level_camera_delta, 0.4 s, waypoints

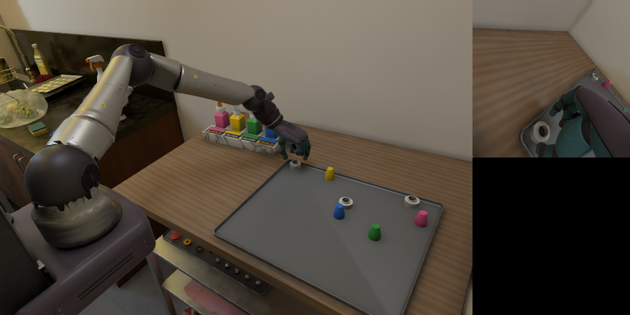R 125 581 901, 1 100 0, 97 -1 -25, 30, tips 15 16 124, 15 78 126, 6 43 75, -10 41 65, -21 39 60. Base. Camera 627, -6 53 85, 99 11 0

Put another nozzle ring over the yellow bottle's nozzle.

R500519498500500501491t500505500i500493500m500500500r500500499l500500500 B500500500
